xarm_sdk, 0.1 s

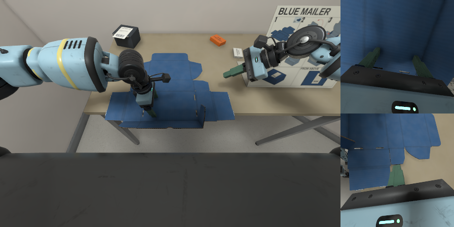R 562 -236 103, 22 63 -74, 94 6 33, 0. L 469 70 17, 2 -19 -98, -100 1 -2, 90. Base. Head 0 62. Camera 199 0 443, 47 0 -88, 0 -100 0
right.set_servo_cartesian([562.1, -236.0, 103.3, 155.8, -35.7, 108.2])
right.set_gripper_position(0)
left.set_servo_cartesian([468.9, 69.6, 16.9, -178.8, -10.7, -90.8])
left.set_gripper_position(692)
base.move(0.0, 0.0, 0.0)
head.move(0.0, 62.0)

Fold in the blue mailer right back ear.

right.set_servo_cartesian([563.5, -236.1, 103.0, 155.2, -35.9, 108.3])
left.set_servo_cartesian([467.7, 69.6, 11.8, -172.7, -10.5, -92.0])
base.move(-0.1, 0.0, 0.0)
head.move(-0.1, 61.9)
